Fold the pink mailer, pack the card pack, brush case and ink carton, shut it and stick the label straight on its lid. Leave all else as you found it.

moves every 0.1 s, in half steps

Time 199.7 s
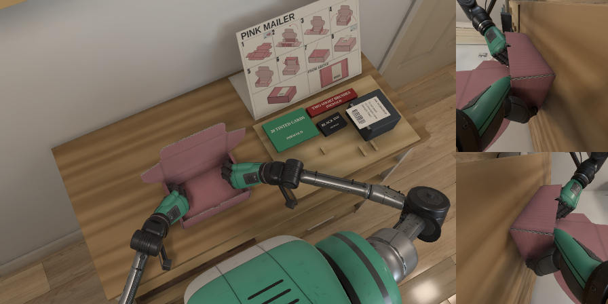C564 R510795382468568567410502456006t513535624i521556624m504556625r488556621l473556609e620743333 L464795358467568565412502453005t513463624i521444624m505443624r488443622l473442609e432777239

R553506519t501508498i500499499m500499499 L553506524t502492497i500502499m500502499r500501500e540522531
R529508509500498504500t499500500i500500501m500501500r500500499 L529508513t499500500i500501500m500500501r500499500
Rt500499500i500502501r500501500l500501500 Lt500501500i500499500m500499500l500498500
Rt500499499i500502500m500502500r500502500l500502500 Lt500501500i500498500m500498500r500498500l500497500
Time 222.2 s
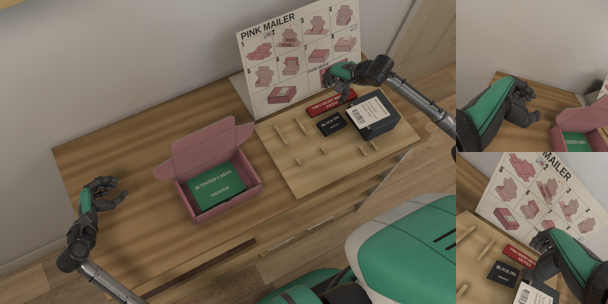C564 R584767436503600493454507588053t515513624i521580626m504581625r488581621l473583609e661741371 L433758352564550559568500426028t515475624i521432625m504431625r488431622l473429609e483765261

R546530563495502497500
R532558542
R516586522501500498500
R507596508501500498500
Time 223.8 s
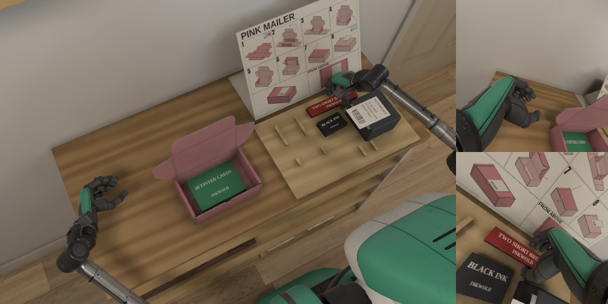C564 R592794446505599491455511588053t515513624i521580625m504581625r488581621l473583609e661747369 L433758352564550559568500426028t515475624i521432625m504431625r488431622l473429609e483765261

Rt500503500i500497500m500497500r500497500l500498500
Rt500509500i500491500m500492500r500492500l500493500
Rt500512500i500488500m500488500r500488500l500489500
Rt500511500i500489500m500488500r500488500l500489500
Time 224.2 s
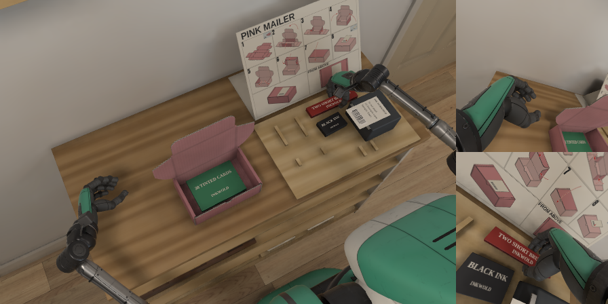C564 R592794446505599491455511589035t515521625i521571626m504572625r488572621l473574610e661747369 L433758352564550559568500426028t515475624i521432625m504431625r488431622l473429609e483765261

Rt500505500i500494500m500495500r500495500l500495500
Rt500501499i500498499m500500499r500495500l500495500
Rt501508498i500496499m500500499r500499500l500495500
Rt501514497i500494498m500498499
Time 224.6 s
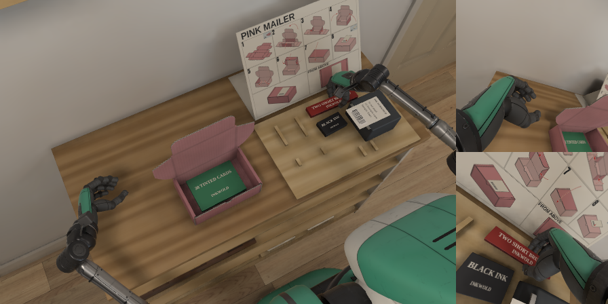C564 R592794446505599491455511588033t516522624i521569626m504570625r488568622l473567610e661747369 L433758352564550559568500426028t515475624i521432625m504431625r488431622l473429609e483765261

Rt501516496i500493498m500497499r500499500
Rt500515497i499491498m500496499r500498499
Rl500499500
Rt500513497
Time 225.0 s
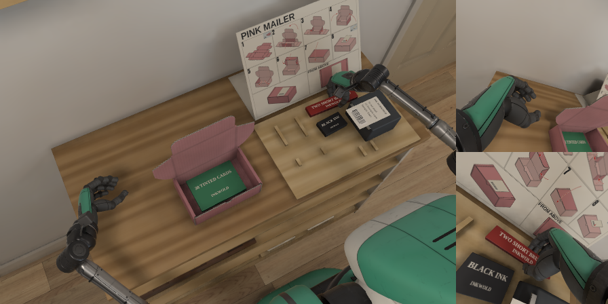C564 R592794446505599491455511588031t516523624i521569625m504569625r488568621l473566610e661747369 L433758352564550559568500426028t515475624i521432625m504431625r488431622l473429609e483765261

Ri500491498
hold
R500486500
R500466500
R500434500
R501410498
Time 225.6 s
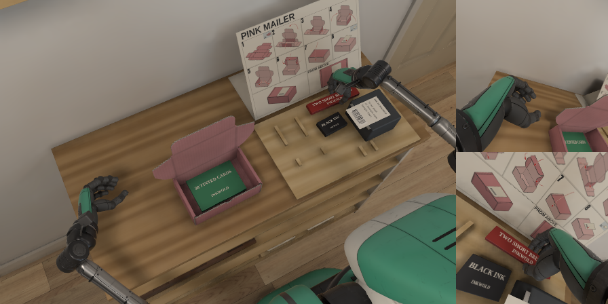C564 R592788446505599491455511589031t516523624i521569625m504569625r488568621l473565610e661745370 L433758352564550559568500426028t515475624i521432625m504431625r488431622l473429609e483765261

R497398494
R490402484
R473428461500498500500
R454464433502498501500
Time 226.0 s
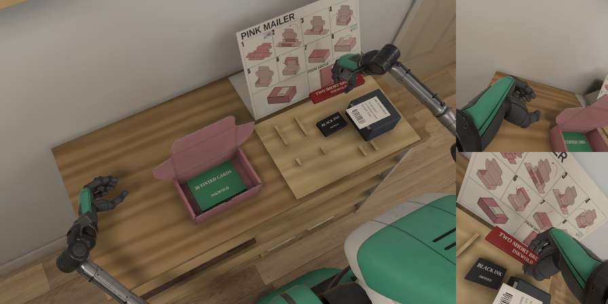C564 R590769443505599491454510588031t516523624i521569625m504569625r488568621l473565610e661740372 L433758352564550559568500426028t515475624i521432625m504431625r488431622l473429609e483765261

R437492408504496502500e505506494
R432502401
R432502401501496503500t499514497r500499500
R430504400501496503500
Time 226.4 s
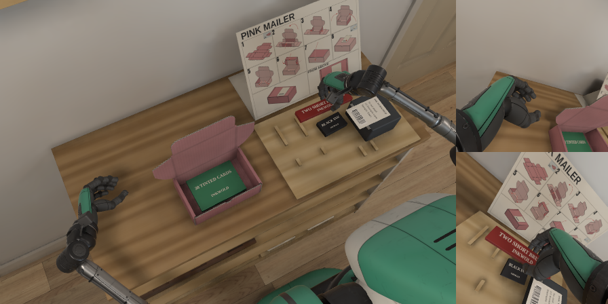C564 R578768426504600493453508588031t516523624i521569625m504569625r488568621l473565610e660743371 L433758352564550559568500426028t515475624i521432625m504431625r488431622l473429609e483765261

R430504400503496504500
R430504400
R430504400502496501500
R429502402502496501500
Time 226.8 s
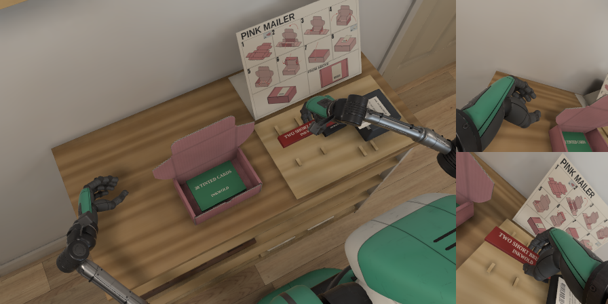C564 R562769404502600496450505587031t515523624i521569625m504569625r487569622l473565610e653747371 L433758352564550559568500426028t515475624i521432625m504431625r488431622l473429609e483765261

R423502410502496501500e434518506
R412504422501498503500e418514506
R402504433e403510504
R396504441500498500500
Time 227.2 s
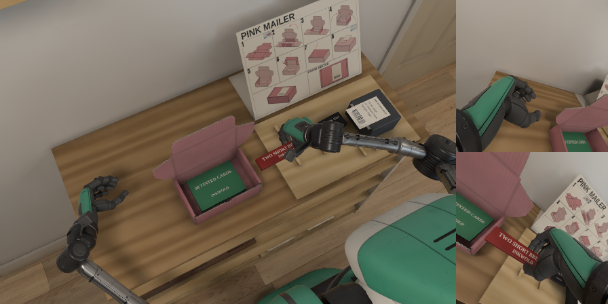C564 R545770388501600497449503586031t515523624i521569625m504569625r487569622l473565610e637751372 L433758352564550559568500426028t515475624i521432625m504431625r488431622l473429609e483765261

R394504444
R394504444502498501500
R394504444
R393504446
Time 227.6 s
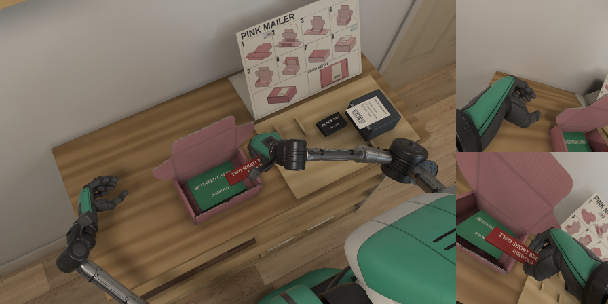C564 R523771376502600497448503585031t515523624i521569625m504569625r487569622l473565610e615751369 L433758352564550559568500426028t515475624i521432625m504431625r488431622l473429609e483765261

R392506448e400482466
R391506450e404474463
R415504460e427470471
R457502479e464482486
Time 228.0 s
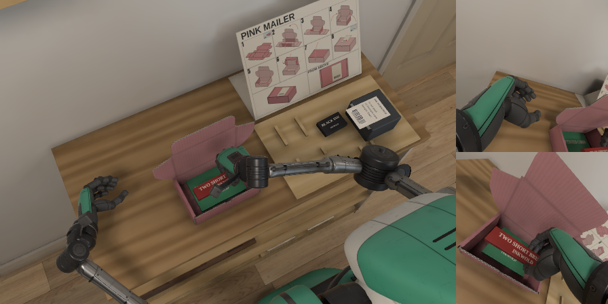C564 R502772367502600498448503585031t515523624i521569625m504569625r487569622l473565610e596746362 L433759352564550559568500426028t515475624i521432625m504431625r488431622l473429609e483765261

R491500495
hold
hold
Rt500513497r500497499
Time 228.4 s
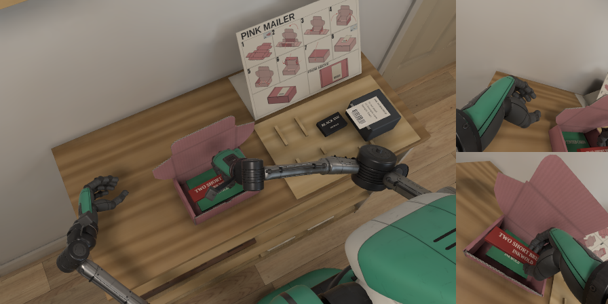C564 R501773366501600498448503585031t515523624i521569625m504569625r487569622l473565610e595745362 L433758352564550559568500426028t515475624i521432625m504431625r488431622l473429609e483765261

hold
R496510507e502494505
R491530518500502500500e502482510
R489546521e504480514
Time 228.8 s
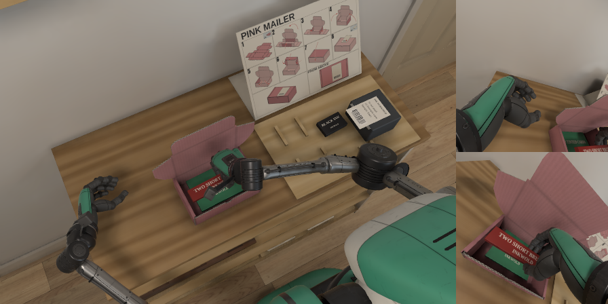C564 R500775367501600498448502585031t515523624i521569625m504569625r487568621l473565610e595744363 L433758352564550559568500426028t515475624i521432625m504431625r488431622l473429609e483765261

R493554512e505492507
R498556504e506508501
R501552498
R503544499
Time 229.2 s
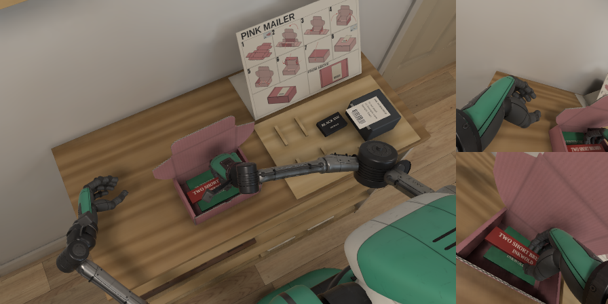C564 R499786369501600498449503586031t515523624i521569625m504569625r487568621l473565610e596744363 L433758352564550559568500426028t515475624i521432625m504431625r488431622l473429609e483765261

R500534500
R500522500
hold
hold
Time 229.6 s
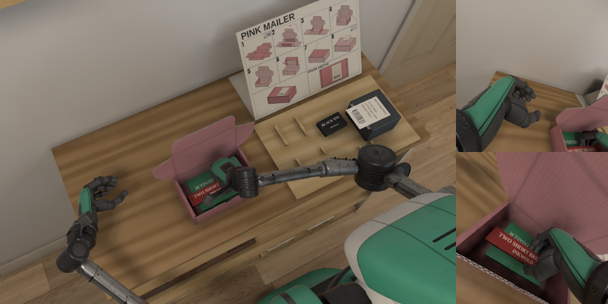C564 R499792369501600498449503586031t515523624i521569625m504569625r487568621l473565610e596746362 L433758352564550559568500426028t515475624i521432625m504431625r488431622l473429609e483765261

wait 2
Rt500510498i500494499m500497499r501499500
Rt500503500i500498500m500499500r500499500
Rt500499500i500501500m500501500r500501500l500501500
Rt500499500i500501500m500502500l500502500
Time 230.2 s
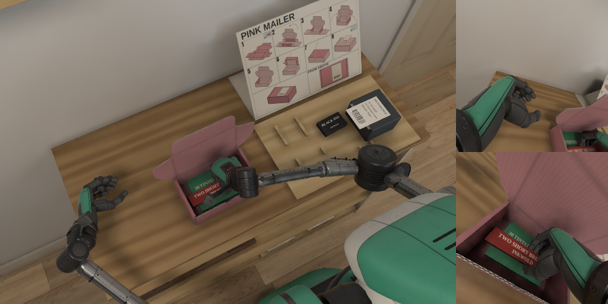C564 R499791369501600498449503586033t515521624i521570626m504570625r487569622l473566610e596746362 L433758352564550559568500426028t515475624i521432625m504431625r488431622l473429609e483765261

Rt500499500i500502500m500502500r500502500l500503500
Rt500498500i500502500m500503500r500503500l500503500
Rt500495500i500506500m500505500r500507500l500507500
Rt500496500l500511500
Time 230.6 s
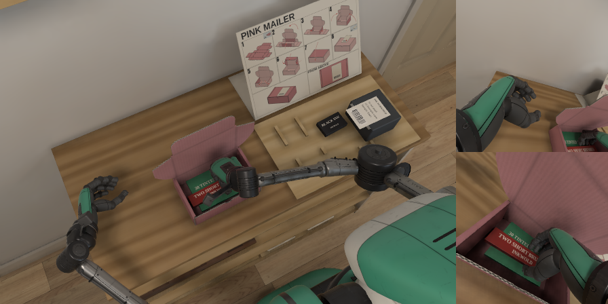C564 R499791369501600498449502586039t515519624i521573626m504573625r487573622l473570610e596746362 L433758352564550559568500426028t515475624i521432625m504431625r488431622l473429609e483765261

Rt500498500m500503500
Rr500502500
hold
R501496498
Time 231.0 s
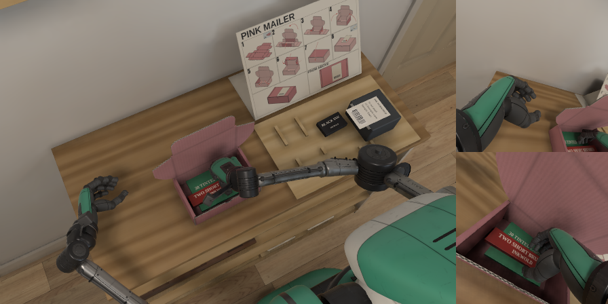C564 R499791369501600498449503586045t515517624i521577626m504576625r487577622l473579610e596746362 L433758352564550559568500426028t515475624i521432625m504431625r488431622l473429609e483765261

R502490496
R502468496
R503444495
R505416494
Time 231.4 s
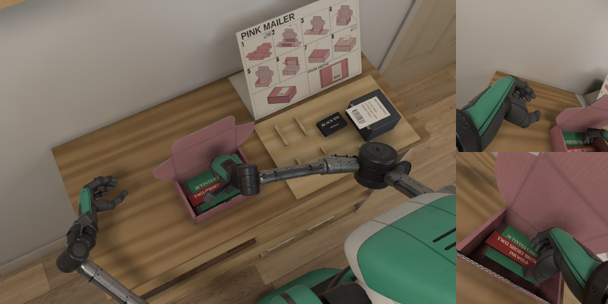C564 R499784368501600498449502586045t515517624i521577626m504576625r487577622l473579610e596744363 L433758352564550559568500426028t515475624i521432625m504431625r488431622l473429609e483765261

R513406493t500498500i500502500m500503500r500502500l500502500e500462518
R546426511501500498500t500492500i500508500m500508500r500508500l500507500
R585460531502500496500t500487500i500513500m500513500r500513500l500510499
R607484545503500495500m500511500l500508499
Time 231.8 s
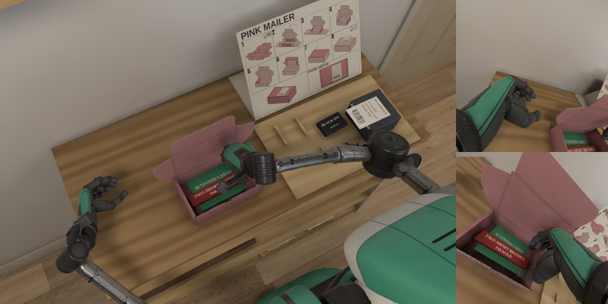C564 R511771371502600499449502586064t515507625i521587626m504586625r487587622l473588609e602740369 L433759352564549559568500426028t515475624i521432625m504431625r488431622l473429609e483765261

R613486548503500495500e596502541
R612486545504500493500e599496536
R610486544504500493500l500501500e601494528
R606488547504500493500l500501500e601494519
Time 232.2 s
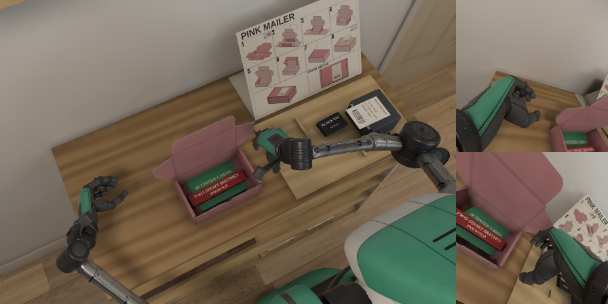C564 R533768380505600502449501586072t515503624i521590626m504590625r487591622l473591609e622740376 L433758352564550559568500426028t515475624i521432625m504431625r488431622l473429609e483765261

R605490553504500493500l500502499e602492513
R601492562503500495500e600488507
R594496570503500495500e597486501
R591498577503500495500e591484494
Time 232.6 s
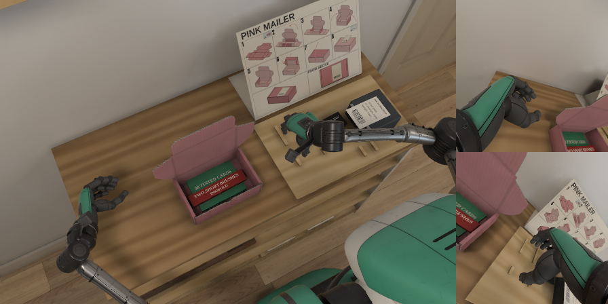C564 R553766393509600504449501586072t515503624i521590626m504590625r487591622l474589609e642738377 L433758352564550559568500426028t515475624i521432625m504431625r488431622l473429609e483765261

R587498580504500493500l499503499e587482489
R587498580505500494500e582480486
R586498581505500496500e575480483
R583502578505500496500e569482480
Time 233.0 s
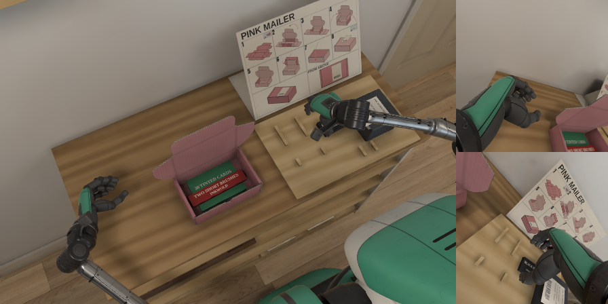C564 R571766410512599507449500586072t515503624i521590626m504590625r487591622l473590609e659734375 L433759352564550559568500426028t515475624i521432625m504431625r488431622l473429609e483765261

R579508573505500496500
R562534558
R542558540501500498500
R521588520501500498500
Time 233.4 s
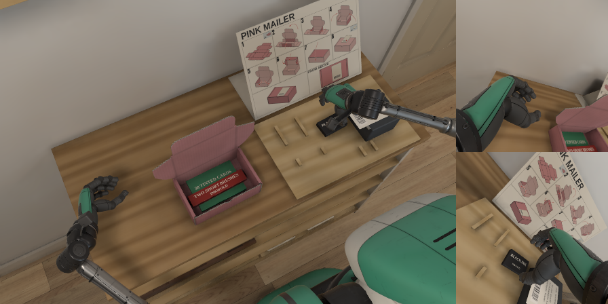C564 R582774420514599508448500586072t515503624i521590626m504590625r487591622l473590609e669733370 L433758352564550559568500426028t515475624i521432625m504431625r488431622l473429609e483765261

R508600506
R500572500
R499528497
hold
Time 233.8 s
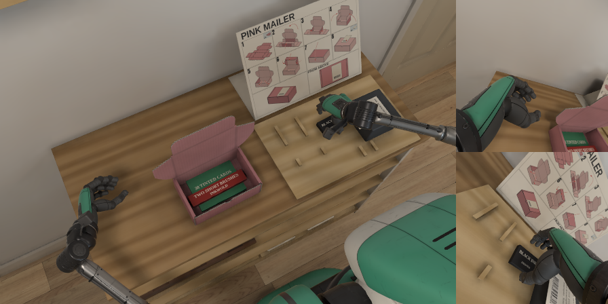C564 R583786421515599509448500586072t515503624i521590626m504590625r487591622l473590609e670737369 L433758352564550559568500426028t515475624i521432625m504431625r488431622l473429609e483765261

hold
hold
R501516503
R500532504500502500500
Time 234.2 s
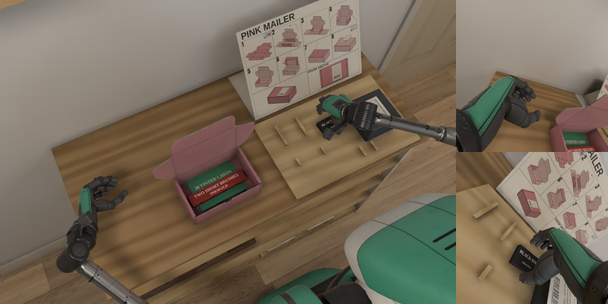C564 R583788421515598509448500586072t515503624i521590626m504590625r487591622l473590609e670738368 L433758352564550559568500426028t515475624i521432625m504431625r488431622l473429609e483765261

R501542503
R501538503500502500500
R500526500
hold
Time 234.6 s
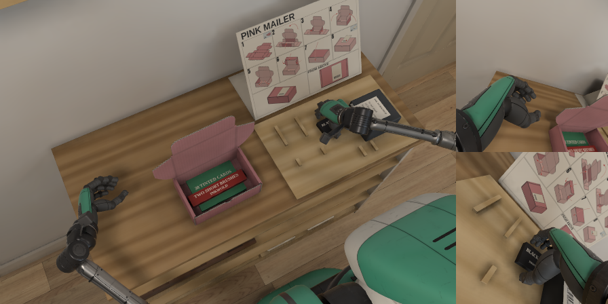C564 R583795421515598509450500586072t515503624i521590626m504590625r487591622l473590609e669740368 L433758352564550559568500426028t515475624i521432625m504431625r488431622l473429609e483765261

hold
Rt500503500i500499500m500497500r500497500l499498500
Rt500508500i500493500m500492500r500492500l499492500
Rt500512500i500490500m500488500r500488500l499490500
Rt500511500i500490500m500488500r500488500l500492499
